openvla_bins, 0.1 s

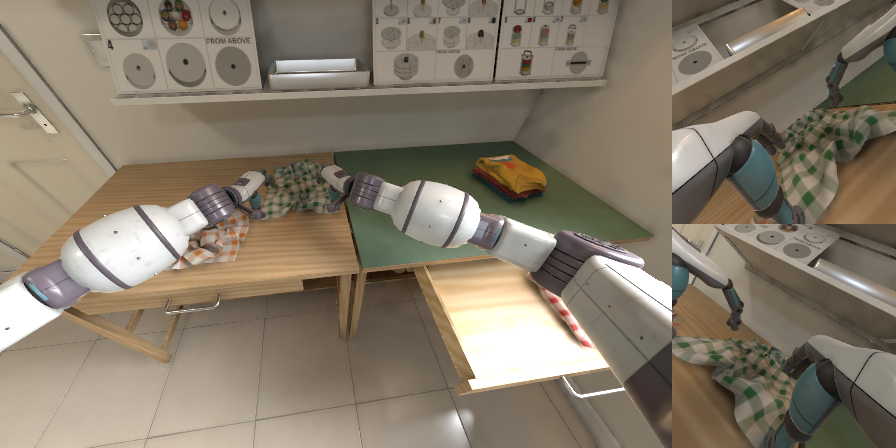R -32 -111 802, -22 31 92, -39 -90 21, 96, tips 21 -2 151, 30 114 155, 6 114 155. L -245 -91 783, 8 28 96, -15 95 -26, 96, tips 22 2 150, 30 -114 155, 6 -114 155. Base. Head -9 46. Camera 1323, 0 -70 -72

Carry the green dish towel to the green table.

129 131 125 128 128 128 229 128 128 128 128 128 128 128 128 128 128 130 126 128 128 128 227 128 128 128 128 128 128 128 128 128 128 128 128 128 128
